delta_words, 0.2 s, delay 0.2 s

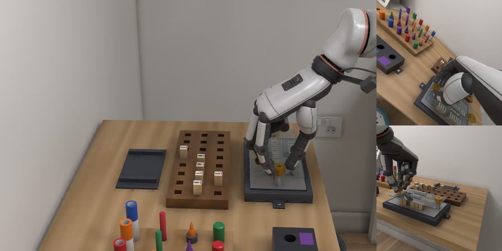R 175 564 967, -1 100 1, -100 -1 -6, 20, tips 19 47 176, 35 88 178, 8 88 178, -14 61 80, -31 59 72. Base. Camera 642, -1 44 90, 100 2 0

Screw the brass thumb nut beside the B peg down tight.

R right 0 tipaway 0 open 20t503488500i499510500m500512500r500498504l500498504 B500500500
